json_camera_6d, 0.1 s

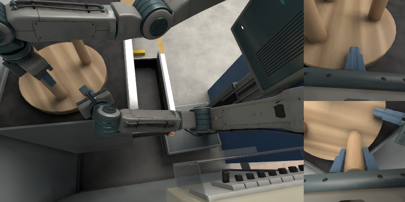R -332 -70 488, -9 40 91, 83 54 -15, 34. L -244 -37 601, -55 -45 70, 81 -50 30, 0. Camera 1251, 10 -39 -91
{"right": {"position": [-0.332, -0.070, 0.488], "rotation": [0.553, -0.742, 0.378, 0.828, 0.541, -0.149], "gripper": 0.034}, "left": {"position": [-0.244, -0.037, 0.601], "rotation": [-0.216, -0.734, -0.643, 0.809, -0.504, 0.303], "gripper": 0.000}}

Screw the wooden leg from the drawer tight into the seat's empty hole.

{"right": {"position": [-0.334, -0.070, 0.490], "rotation": [0.931, -0.290, 0.222, 0.352, 0.871, -0.342], "gripper": 0.000}, "left": {"position": [-0.245, -0.035, 0.605], "rotation": [-0.223, -0.738, -0.637, 0.810, -0.504, 0.301], "gripper": 0.000}}
